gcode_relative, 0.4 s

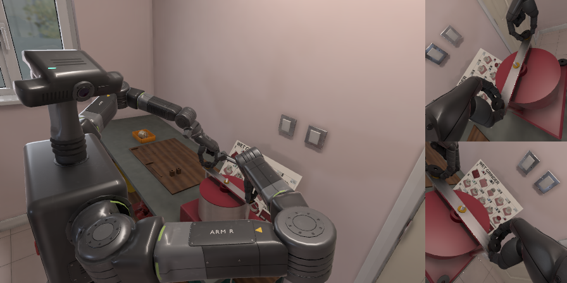R 501 -108 285, -1 0 -100, 94 35 -1, 23, tips 13 27 124, 25 65 125, 6 65 126, -10 43 56, -22 42 51. L 496 147 287, 0 0 -100, -79 62 0, 23, tips 16 -28 124, 24 -66 125, 6 -66 125, -10 -43 56, -22 -42 51. Base. Camera -46 -549 812, 56 71 -43, 80 -59 8

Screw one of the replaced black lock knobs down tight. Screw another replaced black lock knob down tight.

T1 G91 G1 X0.0 Y1.1 Z-0.1 A0.0 B0.0 C-33.0 S8.2
T2 G91 G1 X-1.0 Y-0.2 Z-0.2 A0.4 B0.4 C-33.1 S8.0
